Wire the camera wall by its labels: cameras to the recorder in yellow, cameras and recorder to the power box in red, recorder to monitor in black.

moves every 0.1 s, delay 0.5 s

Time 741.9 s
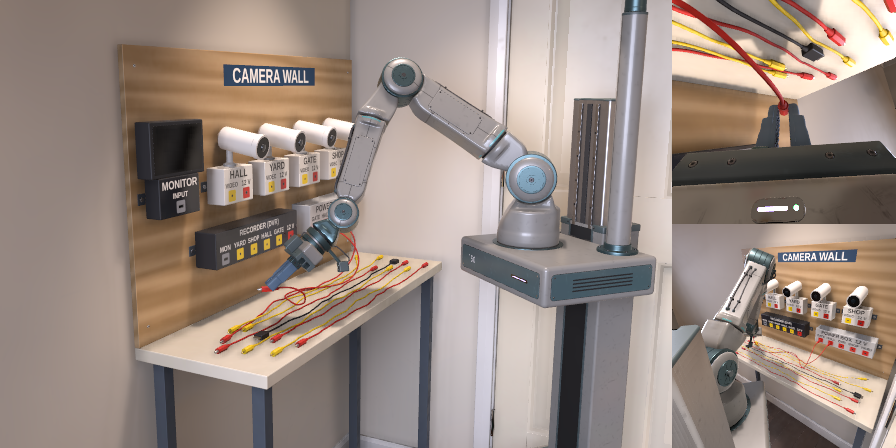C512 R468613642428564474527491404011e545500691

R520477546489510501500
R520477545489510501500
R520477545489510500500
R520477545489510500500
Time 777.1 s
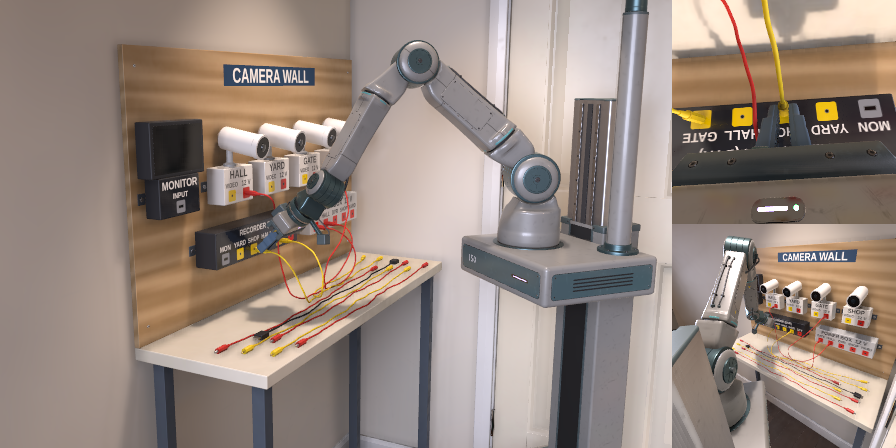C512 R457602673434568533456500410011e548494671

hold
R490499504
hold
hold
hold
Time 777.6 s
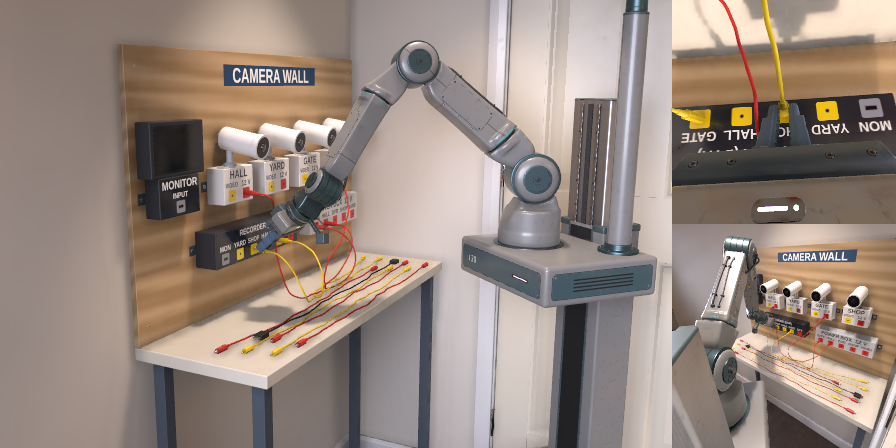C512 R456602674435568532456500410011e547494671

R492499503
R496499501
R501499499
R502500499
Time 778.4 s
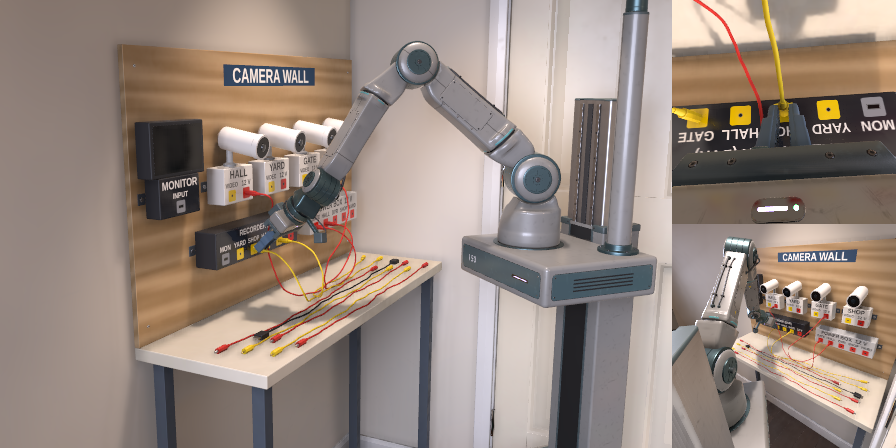C512 R456602674434568532456500410011e547494671

hold
hold
hold
hold
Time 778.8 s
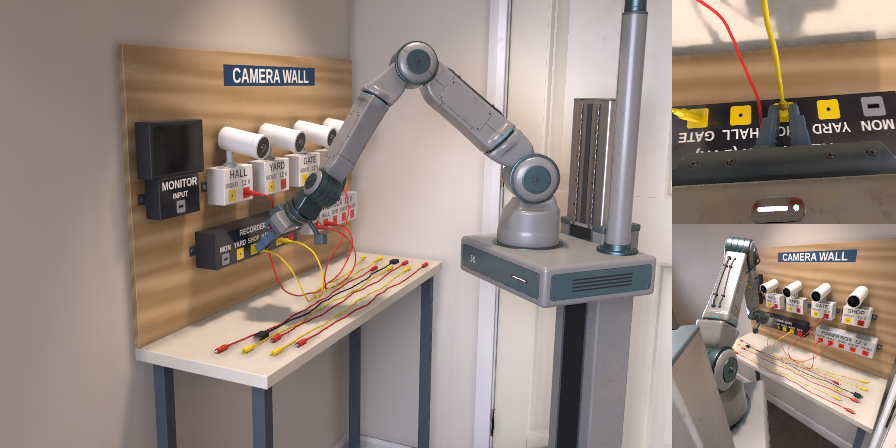C512 R456602674433567533456500410013e547494671

R517493492e509490500
R534488484e519481497
R547486480e524477493
R550490479e525478491
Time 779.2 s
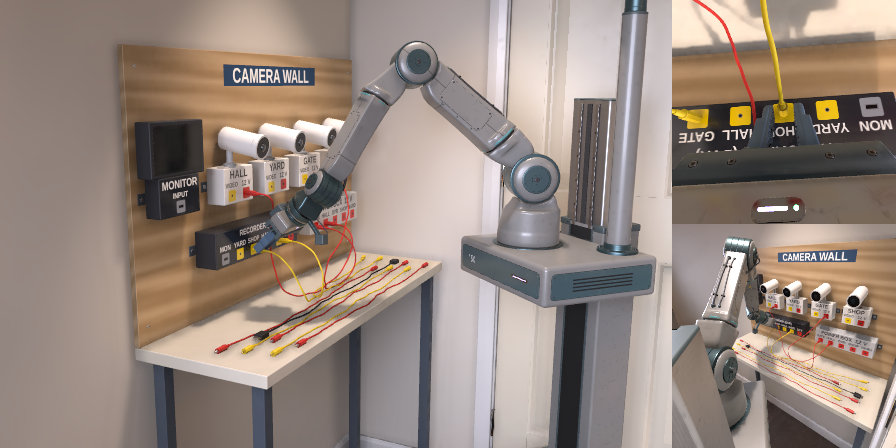C512 R456602674433567532456500410023e547494671

R552492480500501500500
R553492483501502501500
R552486491502504503500
R550480503503506505500
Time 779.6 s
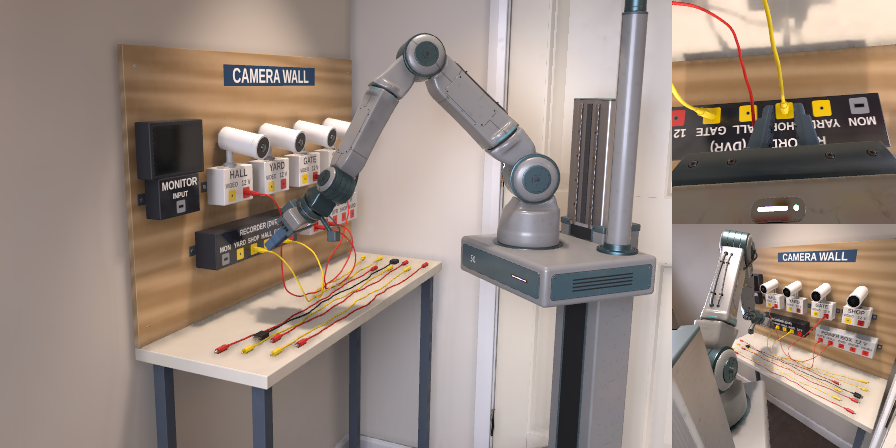C512 R468598668433567532456500410023e554488670

R542472520504508506500
R533468533504510506500
R527469543505511505500
R525472547505512504500
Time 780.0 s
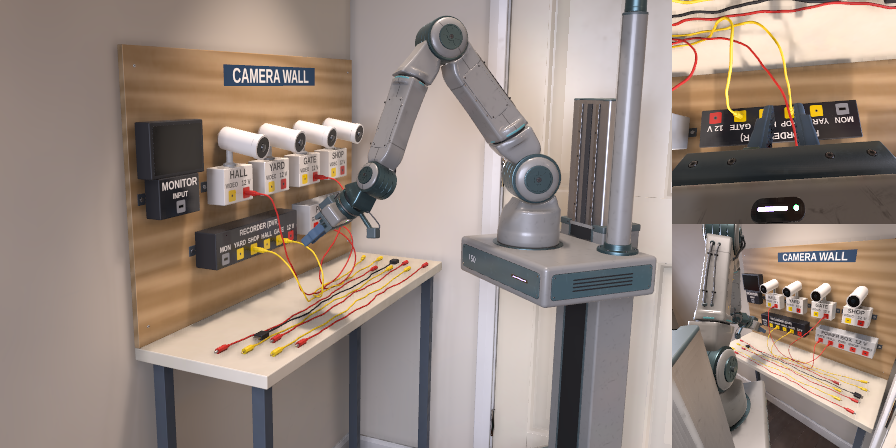C512 R491594661432565535454500411023e565479665

R525478549506515501500
R526485549506518499500
R526492546505519497500
R526495544505520497500
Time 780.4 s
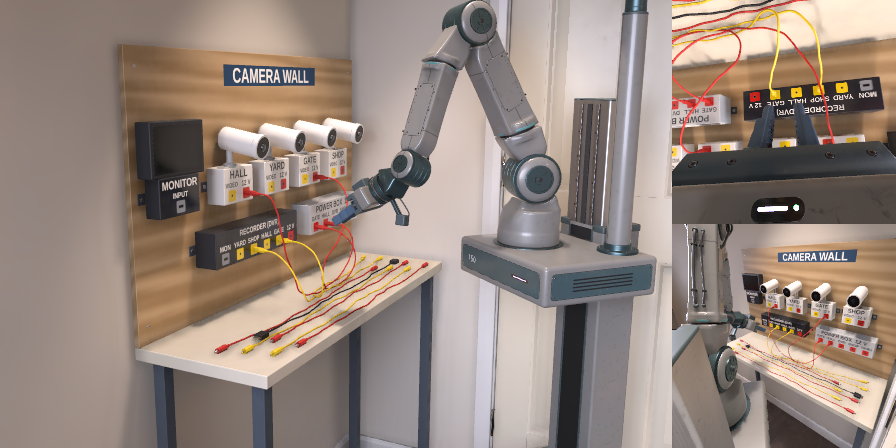C512 R506581673433557548443501418023e581470666

R526498544505520497500
R526499545505519498500
R528499546505519498500
R530499548505519499500
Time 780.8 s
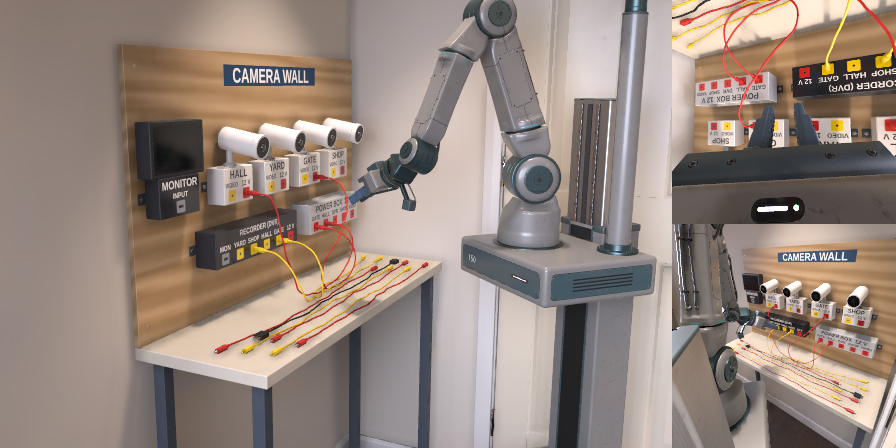C512 R517574694447552566425507434023e590467669

R530499550504518499500e493503515
R531499551504517500500
R531499551503515500500
R530499549503513501500
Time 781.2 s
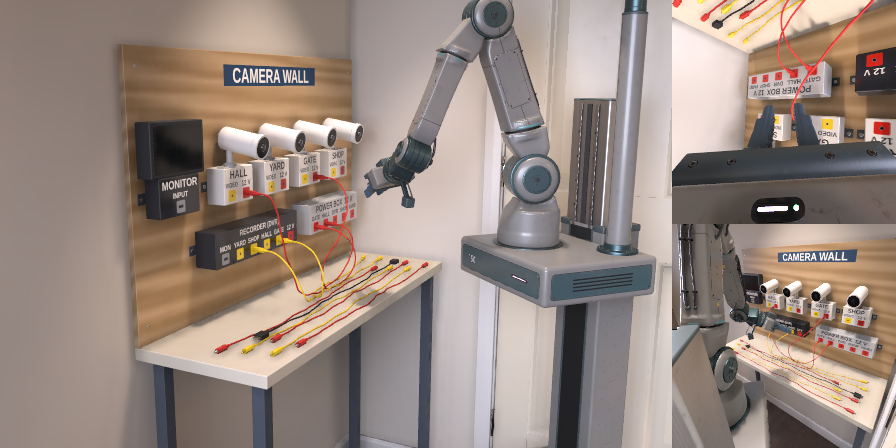C512 R529574713470549582410513459023e588468671

R529499549502511501500
R529500550500508502500
R528500550499504503500
R526502549498500503500
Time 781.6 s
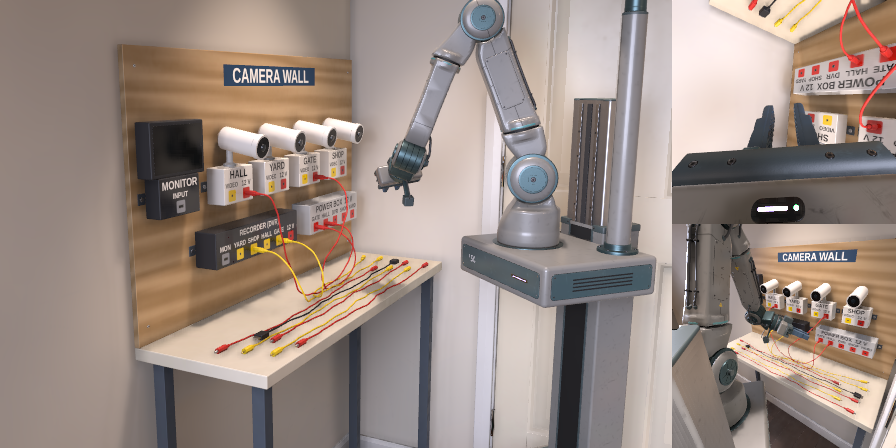C512 R542573735492544589403515484023e586469678

R520508549498495505500
R512517548499491507500
R501530541498491507500e484517541
R490541533496494507500
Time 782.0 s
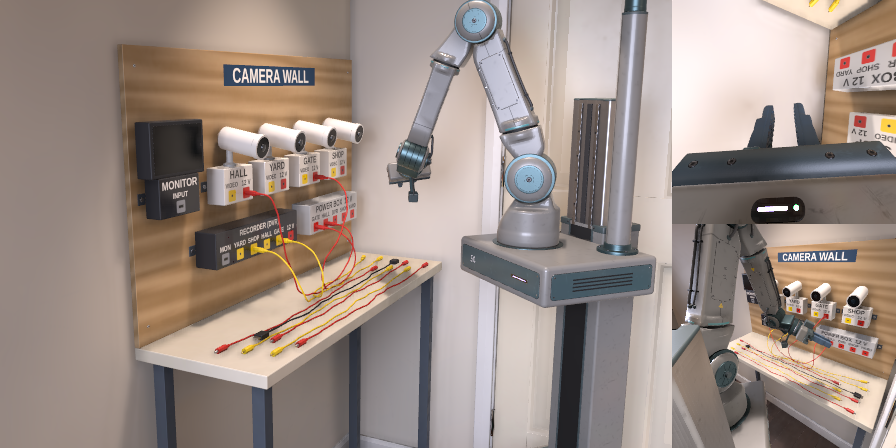C512 R555573757502543590401513496023e587469684

R482549523491499504500
R478553515486504500500
R476553510484507498500
R475553509485507498500
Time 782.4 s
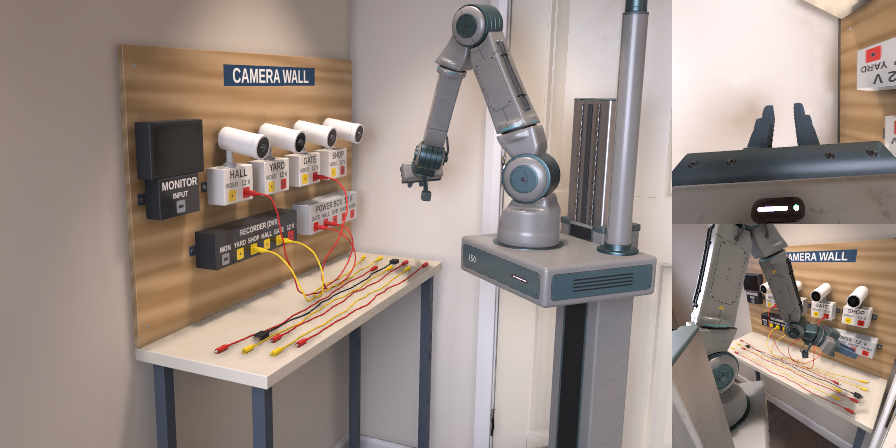C512 R561580777490545589401504487023e585473697

R473550511490504499500e470536522
R471547514496502500500
R467541517
R462534518
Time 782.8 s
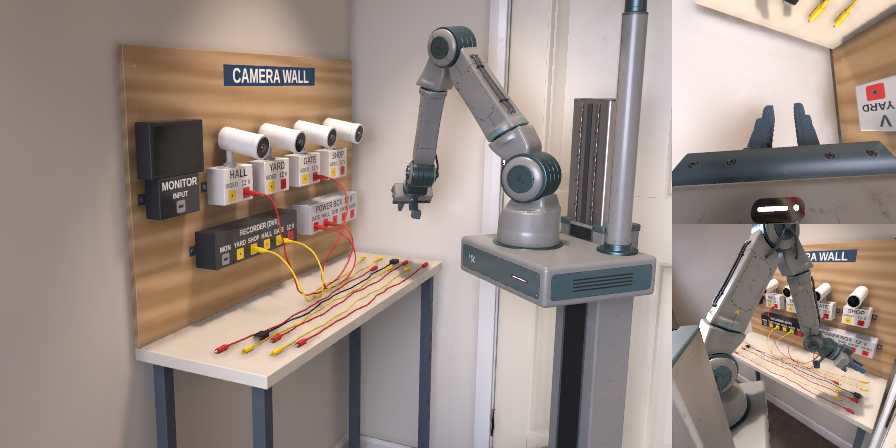C512 R552602786493560580400500491023e571485710

R462523518
R468514516
R481506510
R493501503
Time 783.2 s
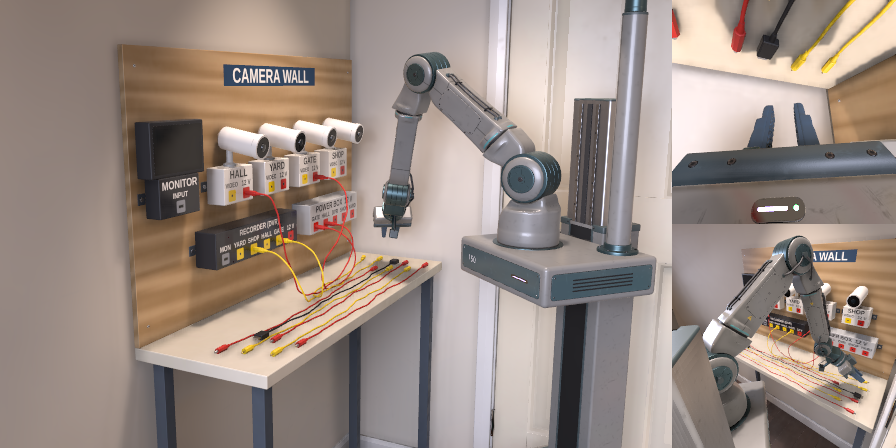C512 R542621791497567574400500496023e561497717

hold
hold
hold
hold
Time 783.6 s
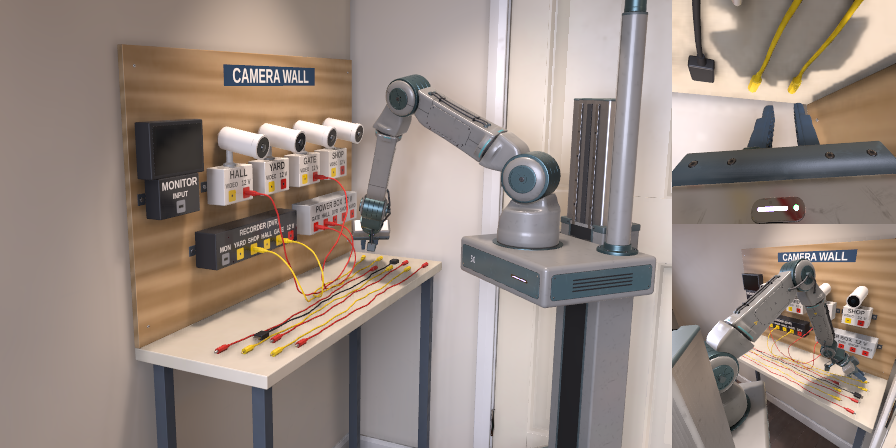C512 R526630798497567574400500495023e549513719

R501499501
hold
R501500500
hold
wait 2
